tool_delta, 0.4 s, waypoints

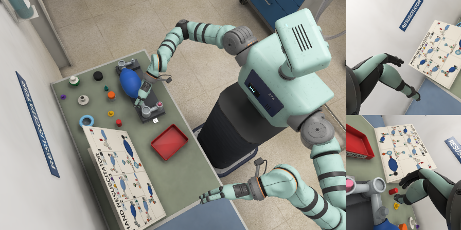R -65 1037 489, -32 93 -17, -36 -29 -89, 25, tips 13 21 104, 20 58 105, 6 58 105. L 199 790 61, -36 91 -21, 91 39 12, 81, tips 13 10 103, 20 -89 104, 6 -89 105. Base. Camera 1156, 8 92 38, 100 -8 0

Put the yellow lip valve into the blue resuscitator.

R402536581499494518499t500500500i500500500m500500500 L500500500500500500500t500500500i500500500 B500500500
